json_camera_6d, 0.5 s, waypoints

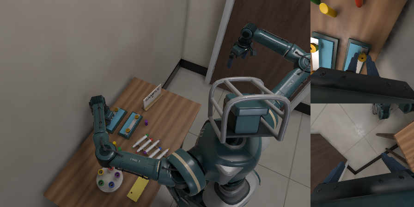R 464 -241 1250, 2 55 83, -81 49 -31, 110. L -283 106 1266, 2 55 84, -92 -32 23, 24. Base. Camera 1158, -2 -55 -83
{"right": {"position": [0.464, -0.241, 1.250], "rotation": [0.582, 0.672, -0.458, -0.813, 0.492, -0.312], "gripper": 0.110}, "left": {"position": [-0.283, 0.106, 1.266], "rotation": [-0.395, 0.772, -0.499, -0.919, -0.321, 0.231], "gripper": 0.024}, "base": [0.000, 0.000, 0.000]}

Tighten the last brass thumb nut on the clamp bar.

{"right": {"position": [0.464, -0.241, 1.250], "rotation": [0.582, 0.672, -0.458, -0.813, 0.492, -0.312], "gripper": 0.110}, "left": {"position": [-0.282, 0.106, 1.266], "rotation": [-0.942, 0.288, -0.172, -0.336, -0.782, 0.526], "gripper": 0.013}, "base": [0.000, 0.000, 0.000]}
